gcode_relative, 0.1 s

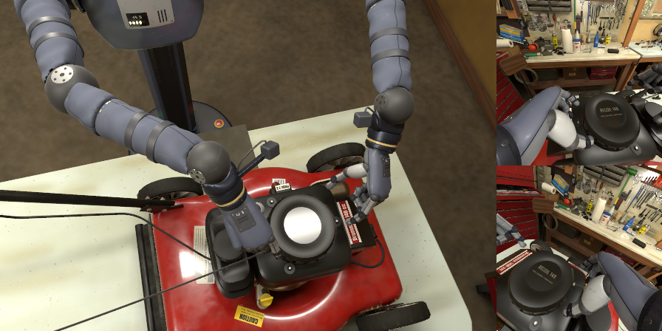R 707 160 426, -1 33 -94, 99 15 5, 58, tips 15 -3 125, 15 96 125, 6 44 74, -10 40 66, -21 39 59. L 678 326 424, 11 -59 -80, -98 -18 0, 47, tips 15 -4 125, 15 -89 126, 6 -43 75, -10 -40 66, -21 -39 60. Camera 867 45 1183, -38 13 -92, 23 97 4

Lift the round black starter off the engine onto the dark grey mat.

T1 G91 G1 X0.0 Y0.2 Z-7.9 A0.0 B0.0 C0.0 S57.9
T2 G91 G1 X0.2 Y-0.1 Z-7.6 A0.0 B0.0 C0.0 S46.5
